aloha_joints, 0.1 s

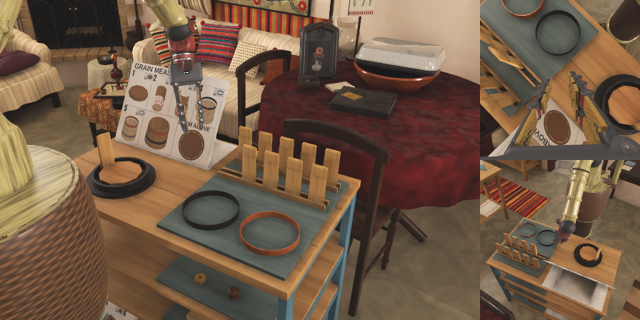R joints -7 42 23 75 -18 60 -31, 628 -3 198, -27 -30 -92, -76 66 1, 32. Torso joints 406. Base. Camera -274 -741 766, 72 46 -51, 53 -85 -1
[-0.115, 0.728, 0.397, 1.304, -0.310, 1.047, -0.541, 0.24, 0.406, 0.000, 0.000, 0.000]

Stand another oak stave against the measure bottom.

[-0.071, 0.721, 0.404, 1.312, -0.411, 0.987, -0.692, 0.24, 0.406, 0.000, 0.000, 0.000]
